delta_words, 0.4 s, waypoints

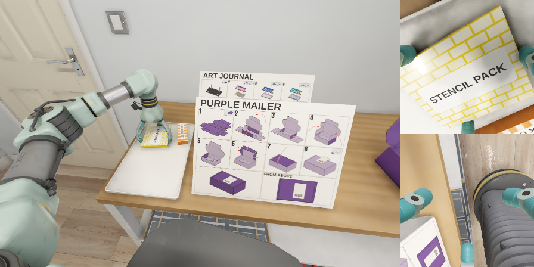R 461 328 110, 1 100 0, -70 0 -72, 85, tips 0 -51 147, 44 25 147, -44 26 146. L -191 454 533, -1 100 0, -4 0 100, 121, tips 0 68 148, 61 -34 147, -60 -33 147. Base. Head 16 40. Camera 477, 0 64 76, 100 0 0

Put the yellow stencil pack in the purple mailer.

R right 0 open 1t500500500i500501500m500500500 L right 1 up 87 ccw 1 tipright 1 close 15t500485501i476512502m526513501 B500500500 E499500
